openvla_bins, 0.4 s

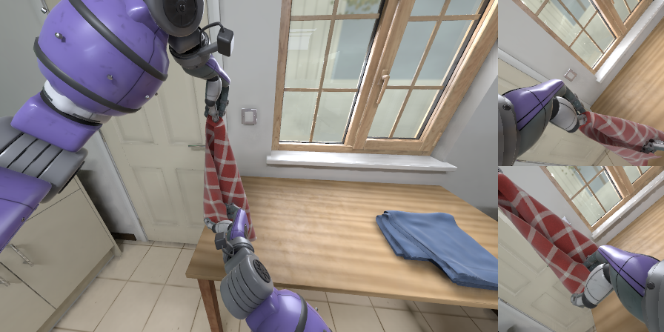R -95 139 474, -77 -4 63, 59 -39 70, 39, tips 14 20 124, 21 74 125, 4 74 125, -12 74 121. L -81 -118 401, -15 76 64, -33 57 -75, 0, tips 17 -45 122, 21 -58 125, 3 -58 125, -12 -53 122. Base. Head 6 29. Camera 1396, 0 -88 -48

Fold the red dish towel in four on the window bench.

129 137 131 128 128 128 103 128 128 128 128 128 128 128 128 128 128 128 128 128 128 128 128 128 128 0 128 128 128 128 128 128 128 128 128 128 128 128 128 128 128 128 128
